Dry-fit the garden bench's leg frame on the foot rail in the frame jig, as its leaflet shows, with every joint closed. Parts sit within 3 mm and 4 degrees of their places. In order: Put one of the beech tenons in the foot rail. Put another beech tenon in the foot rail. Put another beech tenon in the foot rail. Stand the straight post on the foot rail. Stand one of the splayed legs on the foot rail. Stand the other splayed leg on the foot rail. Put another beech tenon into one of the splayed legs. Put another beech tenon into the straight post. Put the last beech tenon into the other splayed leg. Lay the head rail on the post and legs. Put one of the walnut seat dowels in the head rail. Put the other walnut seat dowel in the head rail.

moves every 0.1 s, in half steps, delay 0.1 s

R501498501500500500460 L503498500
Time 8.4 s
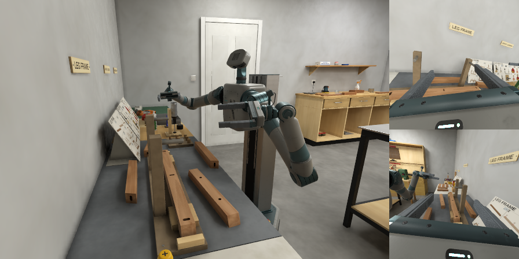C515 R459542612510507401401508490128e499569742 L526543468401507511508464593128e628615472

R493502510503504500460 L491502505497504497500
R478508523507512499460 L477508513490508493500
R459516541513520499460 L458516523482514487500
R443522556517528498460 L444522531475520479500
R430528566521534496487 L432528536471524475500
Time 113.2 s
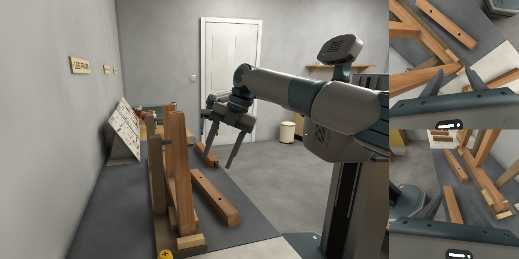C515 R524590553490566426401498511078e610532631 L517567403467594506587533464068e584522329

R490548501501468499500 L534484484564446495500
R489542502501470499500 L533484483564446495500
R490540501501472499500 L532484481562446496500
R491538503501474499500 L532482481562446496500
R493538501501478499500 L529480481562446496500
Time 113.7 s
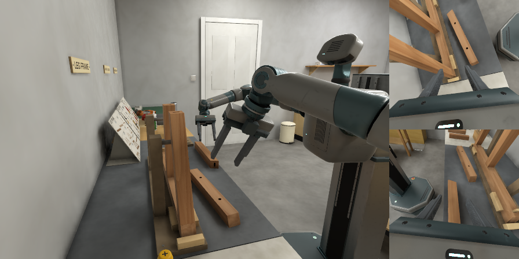C515 R521600553507567426401499490078e597534625 L523565400463588531593535512068e602529317

R494536503501482499500 L529480481561448495500
R496534501501486499500 L526480481558450495500
R499532501 L525482482554456496500
R499528501500494500500 L520484484547460497500
R500524500 L517486486537468498500
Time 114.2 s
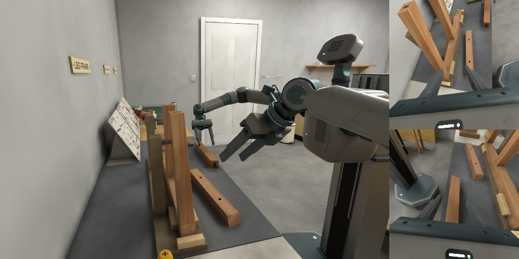C515 R520607553516567427402500478078e589538620 L528562396452573548582519554068e622535309

R501520501 L513490490528476498500
L509492495518484499500
hold
hold
hold
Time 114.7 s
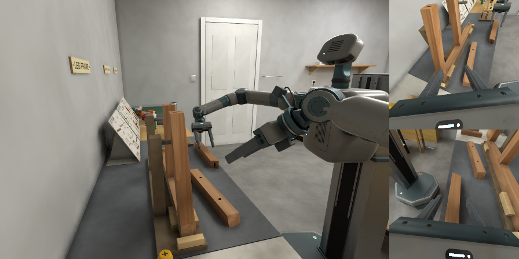C515 R520611553517567428403500477078e588540620 L530560394444564553572506569068e632537307

hold
hold
hold
L503498500
hold
hold
L503498503
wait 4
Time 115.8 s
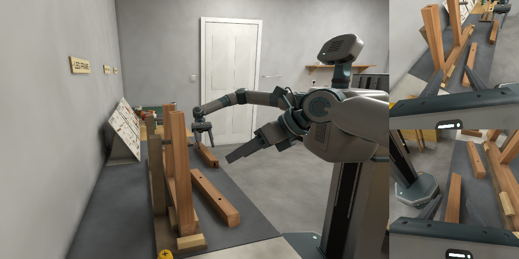C515 R519611553517567428403500477078e588540620 L530560394444564553572506569068e632538307

R503522489
R505544479500500500478
R505564470e481526485
R507568469e479524484
R508560473
R508548479
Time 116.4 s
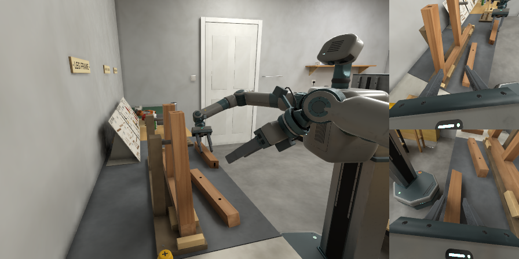C515 R520619550518567428403500477056e586543618 L530560394444564553572506569068e632538307

R506530486
hold
hold
R501500499501500501460
R501500501500500500460
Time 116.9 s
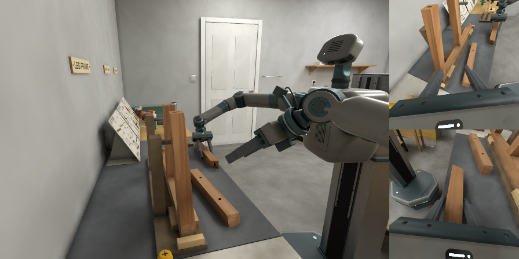C515 R521625547517567428403500477056e584545617 L530560394444564553572506569068e632538307

R501498501500500500460
R501498501500500500490
R501498501500500500490
R501498501500500500490
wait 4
R501468501
R499436501501498501500
R493398501508492509500
